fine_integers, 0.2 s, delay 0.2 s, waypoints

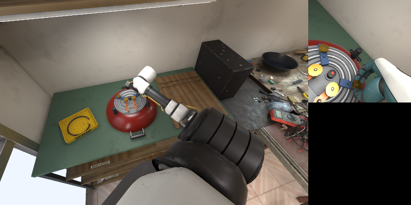R 482 -455 129, 0 1 -100, 94 -35 -1, 16, tips 13 32 124, 24 62 125, 6 62 125, -10 41 57, -22 42 51. Base. Head -51 51. Camera 39 -66 732, 40 -49 -78, -78 -63 0
48172,-45493,12882,-25750,-17842,-39,1550,1261,3155,12362,2380,6195,12499,619,6215,12480,-1006,4127,5671,-2180,4175,5100,0,0,0,-8902,8883

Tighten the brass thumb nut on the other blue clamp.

48197,-45491,12904,-30774,-5921,96,164,1906,5551,11461,2143,4947,12059,607,5083,12000,-1023,4339,5556,-2153,4199,5058,10,-19,2,-8898,8883
